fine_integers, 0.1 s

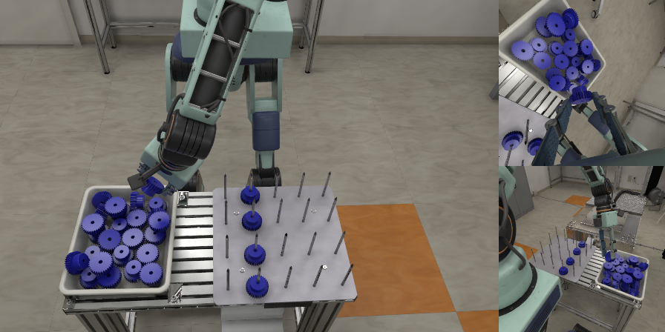R 410 -151 176, -37 -33 -87, -42 -77 48, 49. Base. Camera 958 -6 871, -64 6 -76, 5 100 4
41021,-15052,17555,25784,-7195,-3766,4853,0,0,0

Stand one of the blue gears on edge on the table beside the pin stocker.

41252,-12659,15446,25023,-9892,-1761,3936,0,-22,-1
